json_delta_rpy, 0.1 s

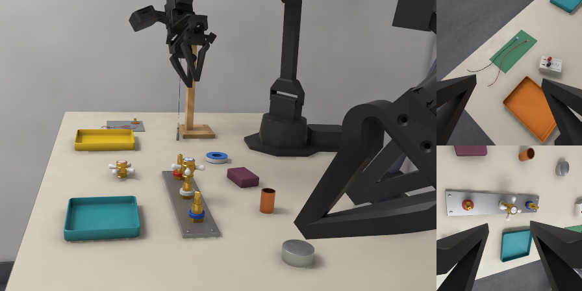R 355 -173 228, -9 43 -90, -23 87 44, 42. L 334 535 277, 48 -41 -77, -70 -71 -6, 66. Camera 440 745 374, -15 -94 -29, -99 14 6

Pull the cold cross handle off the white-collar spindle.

{"right": {"position": {"x": 2.3, "y": 7.9, "z": -6.0}, "rotation": {"roll": 0.4, "pitch": -3.4, "yaw": 10.0}}}
